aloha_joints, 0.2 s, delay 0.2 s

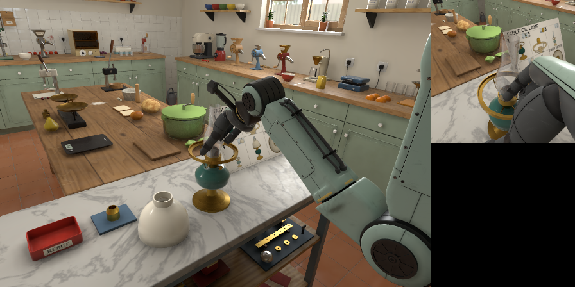R joints -5 -9 132 -14 -77 64, 549 25 299, 43 36 -83, 65 -76 0, 49, tips 20 9 148, 19 102 150, 8 52 90, -13 48 80. Torso joints 796. Camera -26 415 614, 74 -53 -41, -56 -82 4
[-0.093, -0.151, 2.307, -0.248, -1.345, 1.117, 0.43, 0.020, 0.009, 0.148, 0.019, 0.102, 0.150, 0.008, 0.052, 0.090, -0.013, 0.048, 0.080, 0.796]

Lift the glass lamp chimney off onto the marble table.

[0.035, 0.040, 2.371, -0.255, -1.628, 1.023, 0.42, 0.019, 0.009, 0.148, 0.019, 0.102, 0.150, 0.008, 0.052, 0.089, -0.013, 0.049, 0.079, 0.796]
